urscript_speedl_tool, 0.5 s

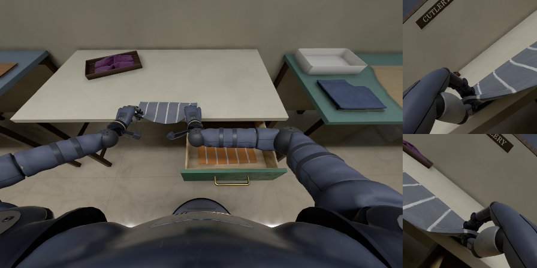R -63 538 459, -10 81 57, -13 -58 80, 0, tips 17 40 124, 26 54 125, 9 56 125, -10 43 56, -22 42 51. L -321 537 457, 6 81 58, -8 58 -81, 0, tips 16 -42 123, 23 -56 125, 7 -55 124, -10 -43 56, -22 -42 51. Base. Head 0 57. Camera 1402, 0 84 54, 100 0 0

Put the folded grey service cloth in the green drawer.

speedl(in_tool([-0.007, 0.079, -0.049, 0.27, 0.01, -0.01]), a=5) # right
rq_move(255) # right
set_thumb([0.000, 0.002, -0.002]) # right
set_index([0.000, 0.000, 0.000]) # right
set_middle([0.000, 0.000, 0.000]) # right
set_ring([0.000, 0.000, 0.000]) # right
set_little([0.000, 0.000, 0.000]) # right
speedl(in_tool([-0.007, -0.080, -0.050, -0.25, -0.02, 0.01]), a=5) # left
rq_move(255) # left
set_thumb([0.000, 0.000, 0.000]) # left
set_index([0.000, 0.000, 0.000]) # left
set_middle([0.000, 0.000, 0.000]) # left
set_ring([0.000, 0.000, 0.000]) # left
set_little([0.000, 0.000, 0.000]) # left
set_base([0.000, 0.000, 0.000])
set_head([0.00, 0.00])
